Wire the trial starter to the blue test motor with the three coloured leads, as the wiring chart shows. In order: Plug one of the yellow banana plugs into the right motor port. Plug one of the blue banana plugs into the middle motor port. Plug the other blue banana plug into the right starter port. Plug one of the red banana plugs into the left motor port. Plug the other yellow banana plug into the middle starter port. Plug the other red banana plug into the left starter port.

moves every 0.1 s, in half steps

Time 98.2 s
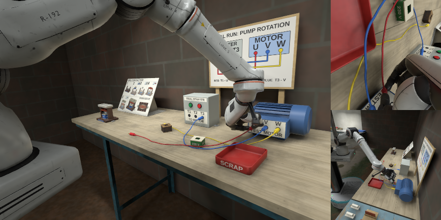C513 R589570436573557538436539566000t525552655i526582657m509564588r486561579l469559572e486458360

hold
Rt499505498m500500501
hold
hold
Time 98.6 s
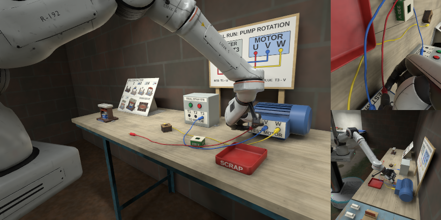C513 R589570436573557538436539566000t524552654i526582657m509564589r486561579l469559572e486458360

hold
hold
R499498502
R500498503t500508497i501492496
R502498504t500508496i502491495
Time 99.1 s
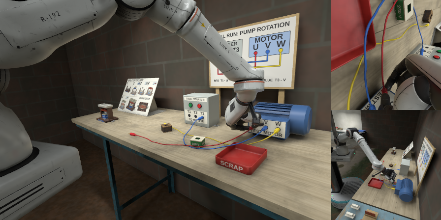C513 R589570436573557538436539566000t524552654i526582657m509564589r486561579l469559572e486458360

R502498504t500509496i502490495
R502498504t500511495i502489494
R503496505t501513494i503487493
R505494507t501515493i503485492
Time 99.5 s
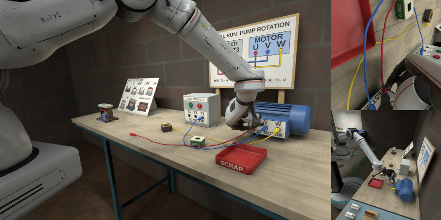C513 R589570437573557538436539566000t524552654i526581656m509564589r486561579l469559572e486459360

R508492509t501517492i503483491
R510494510t502519490i503482489
R511494512
R514494514501500498500
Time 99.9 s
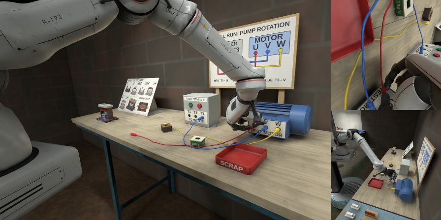C513 R591570438573557538435539566000t524553654i530581656m509564589r486561579l469559572e486461361

R514496514
hold
R511496509
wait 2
R505498504t502510496i499490496
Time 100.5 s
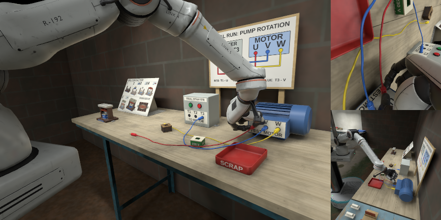C513 R591570439573557538436539566000t524553654i530581655m509564589r486561579l469559572e487462361

R501498498t500501500i500499500
R501496498t500499500i500501500
R501498498t500498500i501502500
R498500496t500497500i500502500
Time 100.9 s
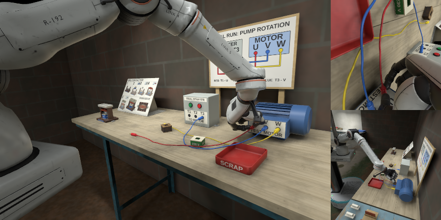C513 R591570439573556538436539566000t524552654i530583655m509564589r486561579l469559572e487461361

R492504491t500497500i500502500
R489504488
R490504490500498500500
R494502495t500499500i499501500m500499504r500499502l500499502
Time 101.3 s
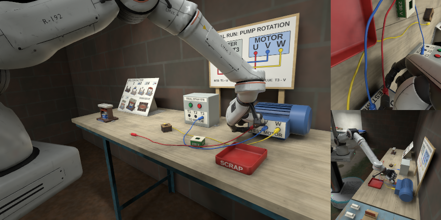C513 R590571437573556538435539566004t524549654i530585656m509564589r486561579l469559572e486460360

Rm500499505
R496498499i498501500m500499507r500499502l500499502
Rt500499501i497501501m500499508r501496505l502496505
Rt501503501i497499501m499499511r500497513l502497511
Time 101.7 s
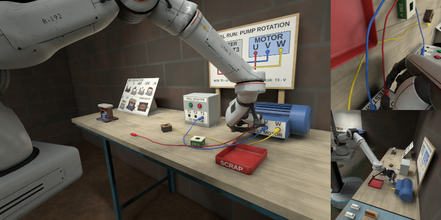C513 R590571437573557538435539565005t524548654i528586656m509562597r486559583l469557575e486460360

Rt501505501i498496501
Rt500505500i499495500
R498498499t500499500i500495500
Rt500503498i500496498r500500499l500500499
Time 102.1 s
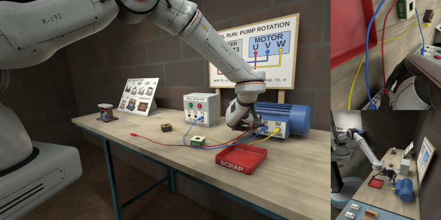C513 R590571437573557538435539565000t524551655i525583657m509561605r486557594l470555585e486460360

Rt502511494i502490494m500500496r500500496l500501497
Rt502519490i503484490l501500496
Rt503519490i504483490m500500495r500500496l501501496
Ri504482490m500500495r500500496l501501496
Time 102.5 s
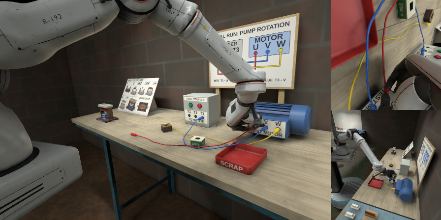C513 R590571437573557538435539565000t524552654i526582656m509561601r486557590l470556581e487460360

Rt503519491r500500496l501501496
Rm501500496r500501496l501501497
R494502501m501500496r500501496l500501497
hold
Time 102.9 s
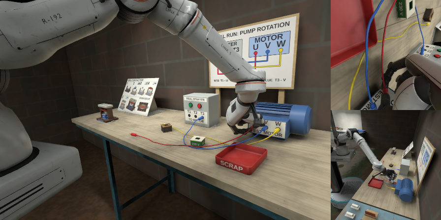C513 R590571437573556538436539566000t525553653i535580656m509562595r486558585l470557576e486460360

R496502502m500500496r500501496l500501497
R498502503
R501502508t504519492i495483489m500501497r499501497l500501498
R506502512t504518492m500502498r499502498l500501498
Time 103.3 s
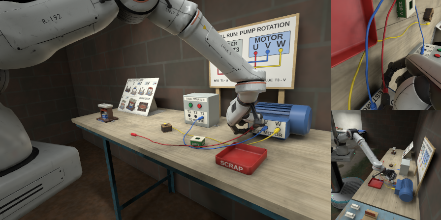C513 R591571437573556538436539566000t525553653i533580656m509562591r486558581l469559573e487461360

R509500515
R513494516
R514494514t502520491i502483491m500501499r500502499
hold
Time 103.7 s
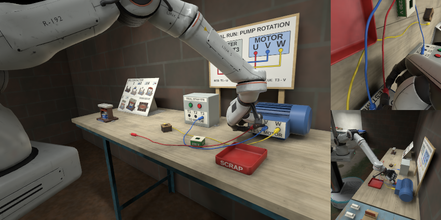C513 R591571438573557538435539565000t527552654i529581656m509564589r486560579l469559572e487462361

R507498508
hold
hold
R500500503
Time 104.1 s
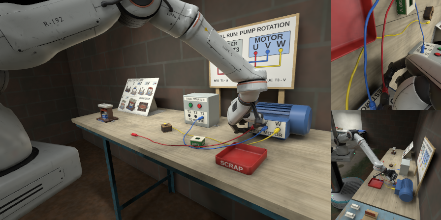C513 R592571439573557538435539566000t527552653i534580656m509564589r486561579l469559572e487463361

R497500500
R496500499
R494500498
Rt502519491i495483489
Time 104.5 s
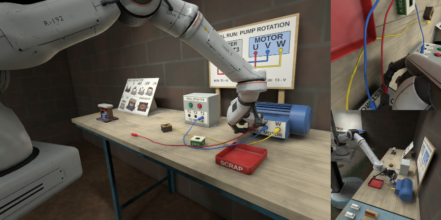C513 R592571438573556538436539566000t526552654i534580656m509564589r486561579l469559572e487462361

hold
hold
R494502498t504519491
Rt503514494i490487492
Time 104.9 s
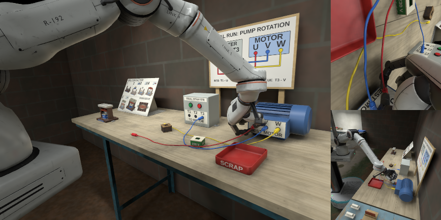C513 R592570438574556538436539566000t525552653i539578656m509564589r486561579l469559572e487462361

Rt501505498i493495497
Rt501499500i503499500
Rt501499499i508499499
Rt500498499i505500499
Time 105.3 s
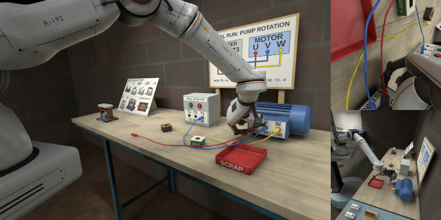C513 R591571438573557538435539565001t525550654i538580657m509564589r486561579l469559572e487462361

Rt500498500i502501499
Rt500495501i498506500m500499505r500498503l501498503
Rt500495501i492508501m500497510r500498505l500498504
Rt500497501i490506501m500497511r500495507l501497508
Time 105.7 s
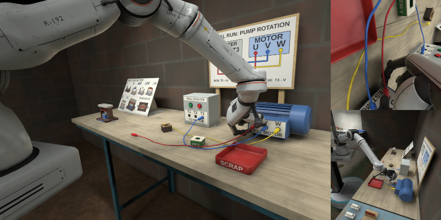C513 R591571438573557538435539565007t525546654i536586656m509563594r486559582l469558574e487462361

Ri491503500m499500509r500498508l500499506
Ri494500500m499501506r500500506l501499503
Rm500501504r500501505l501500502
R496494499i498500500r500500503l501500502
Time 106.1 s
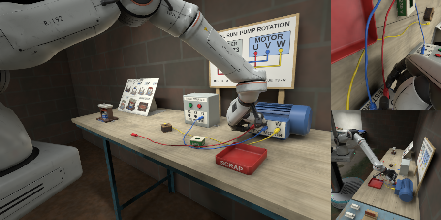C513 R591571438573557538435539565009t525545655i527588657m509562604r486558590l470556580e487462361

R491488495t499500500m500500501r500500503l500500502
R485478490i499500500r500500502l500500503
R475462483500504503500
R466452475504510508500m500500501
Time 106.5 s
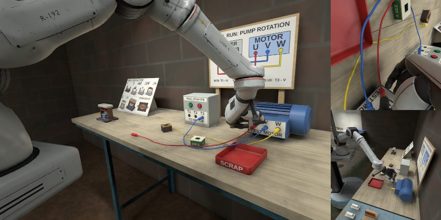C513 R589568437573557538435539566009t524545655i525588657m509562605r486557593l469556583e485456359

R464448469507520513500
R467450464512528517500
R473454463516530515500
R478460460517530511500
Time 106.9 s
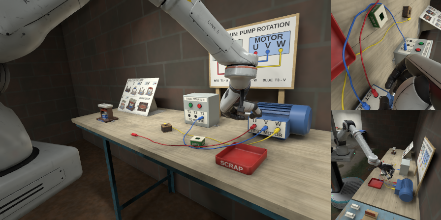C513 R581556428573561529446526580009t524545655i525588657m509562606r486557594l469556584e478442355

R484464456519530508500
R489466456522530505500
R492468455523530503500
R498470455523528503500
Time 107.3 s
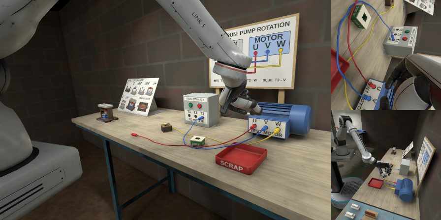C513 R579549418576561522466509594009t524545655i525588657m509562606r486557594l469556584e472434349

R502472453525526504500
R505476453525526510500
R509476453524524514500
R511478455523522519500
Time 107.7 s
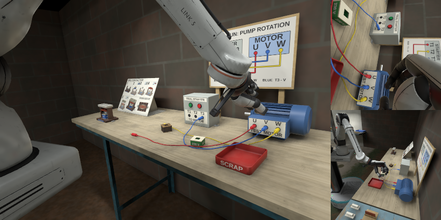C513 R580544408576563518485489598009t524545655i525588657m509562606r486557594l469556584e469430344

R512482459521518522500
R513484462520516526500
R513486464519514528500
R513486467518512529500
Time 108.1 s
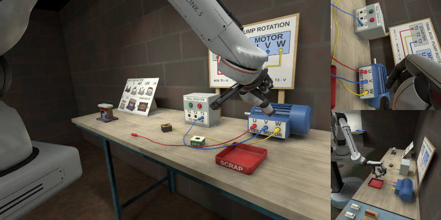C513 R583541399565573520501472596009t524545655i525588657m509562606r486557594l469556584e470430339

R514488470518512532500
R513488474518510532500
R511492473518508532500
R510494475515508532500
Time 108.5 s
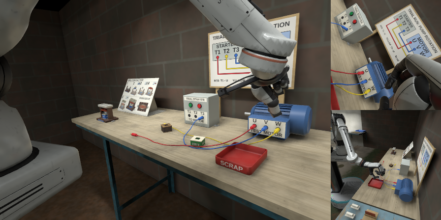C513 R584540394550582526515462591009t524545655i525588657m509562606r486557594l469556584e473432335

R512494476514508534500
R511494480513508536500
R511494480510508536500
R511494480507508536500
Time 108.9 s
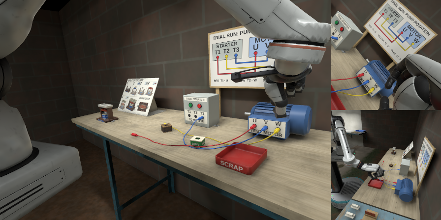C513 R586539390529590533531458586009t524545655i525588657m509562606r486557594l469556584e477437332

R511494480504508537500
R511496480500508536500
R513496480495510535500
R515496478491514534500
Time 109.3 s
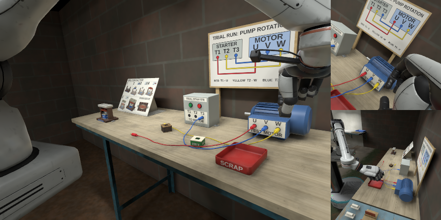C513 R588539385502594534548469582009t524545655i525588657m509562606r486557594l469556584e483443330

R517498475488518531500
R517502472486522527500
R517506472487524523500
R517512475491528521500
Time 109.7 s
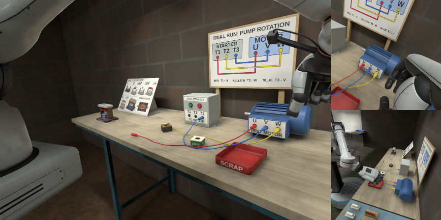C513 R591540379485595527565489575009t524545655i525588657m509562606r486557594l469556584e486447330

R512520482495528519500
R505526491499524514500
R498524499500518510500
R495520503499512507500
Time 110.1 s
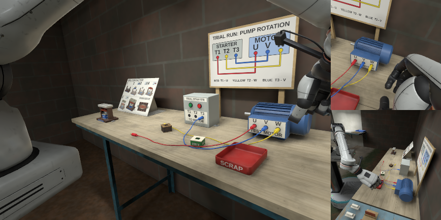C513 R592546376478593529578499562009t524545655i525588657m509562606r486557594l469556584e487450330

R495512503500506503500
hold
hold
hold
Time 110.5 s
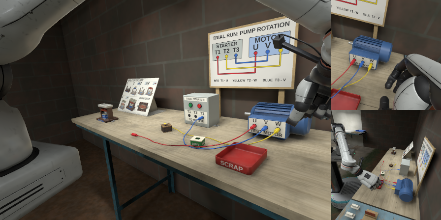C513 R592547377477593530580500560009t524545655i525588657m509562606r486557594l469556584e487450331

hold
R497498500 B502504500
B505510500
B509517500
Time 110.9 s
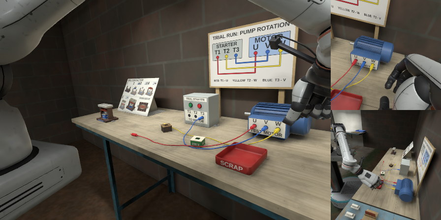C513 R590547379477593530580500560009t524545655i525588657m509562606r486557594l469556584e486450332

B513523500
B516529500
B519536500
B522541500
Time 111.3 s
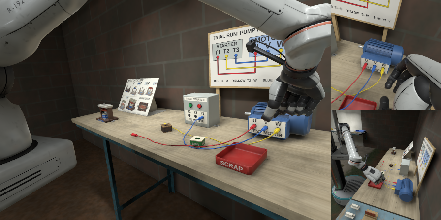C513 R580547392477593530580500560009t524545655i525588657m509562606r486557594l469556584e477450344

B525546500
B527551500
B529555500
B531558501
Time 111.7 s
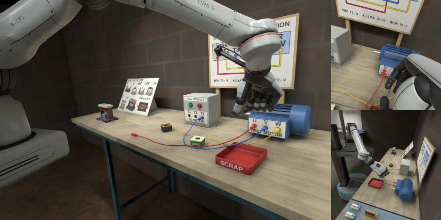C513 R565547413477593530580500560009t524545655i525588657m509562606r486557594l469556584e462450363

B532560501
B533562500
B533562500
B533563500
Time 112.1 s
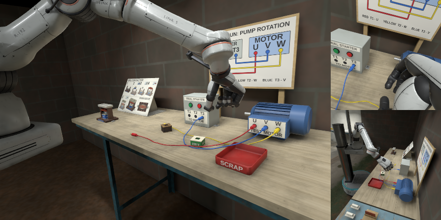C513 R546547437477593530580500561009t524545655i525588657m509562606r486557594l469556584e444450388

B533562500
B532560500
B531558500
B529555500
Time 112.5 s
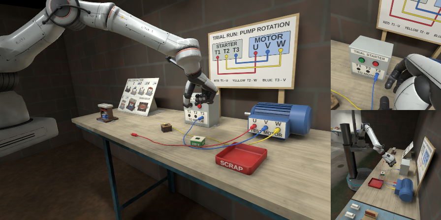C513 R528547461477593530580500560009t524545655i525588657m509562606r486557594l469556584e426450412

B527551501
B525546501
B522541500
B519536500
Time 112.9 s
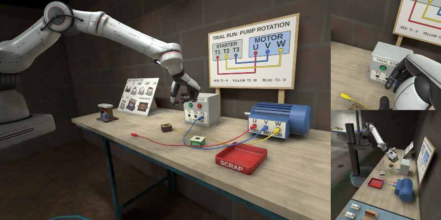C513 R516548477477593530580500561009t524545655i525588657m509562606r486557594l469556584e412450430

B516530500
B513524500
B509517500
B506510500
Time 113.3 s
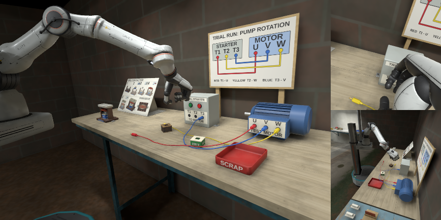C513 R508547488477593530580500561009t524545655i525588657m509562606r486557594l469556584e404450440

hold
hold
hold
hold
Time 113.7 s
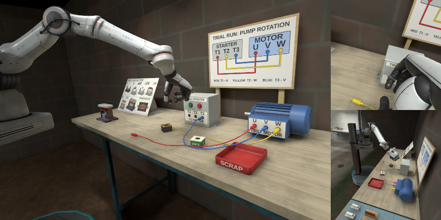C513 R508547488477593530580500561009t524545655i525588657m509562606r486557594l469556584e403450441

hold
hold
R496500502
R488510511
R480522525
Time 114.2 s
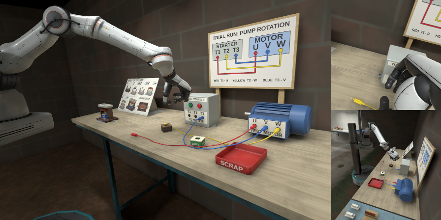C513 R507549490477593530580500561009t524545655i525588657m509562606r486557594l469556584e403450442

R472538539
R467554548
R464572551
R464584548501502498500
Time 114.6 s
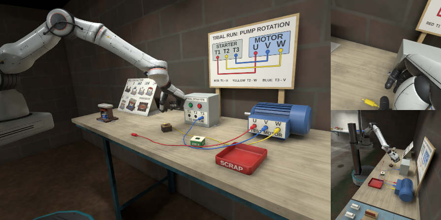C513 R500563500477593530580500561009t524545655i525588657m509562606r486557594l469556584e403450446

R470596538
R479596527
R488576516
R492550507
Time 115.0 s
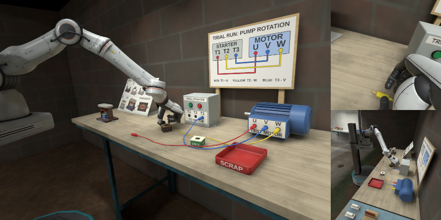C513 R496582505477593530580500560009t524545655i525588657m509562606r486557594l469556584e407458450

R497528500
R498518499
hold
hold
Rt500502501i500498501
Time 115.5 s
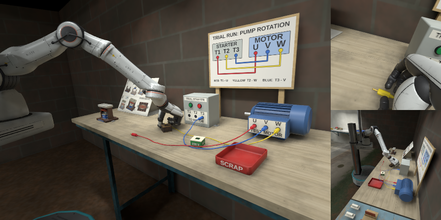C513 R496584506478593530580500560009t525545654i525588656m509562606r486557594l469556584e408461450

R497506500t500504501i500495501
Ri500495500
Rt499504500i500495500
Ri500495500
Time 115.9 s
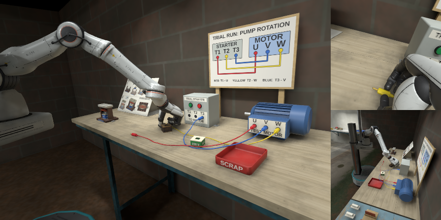C513 R497584505478593530580500560002t525549654i526582656m509562606r486557594l469556584e408461450

hold
Rt499499500i500499500
Rt500501499i501498499m500500498r500500498l501500498
Rt500504498i501496498m500499495r500500496l501501496
